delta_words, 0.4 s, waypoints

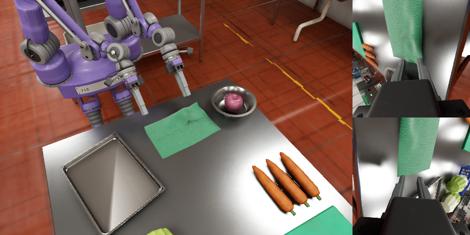R -149 708 628, 36 71 -61, 35 -71 -61, 24. L 14 708 723, 35 71 -61, -36 70 62, 24. Camera 1576, -3 77 64, 100 4 0

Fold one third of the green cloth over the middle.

R right 1 up 6 near 1 tipaway 0 open 1 L right 1 up 6 tipaway 0
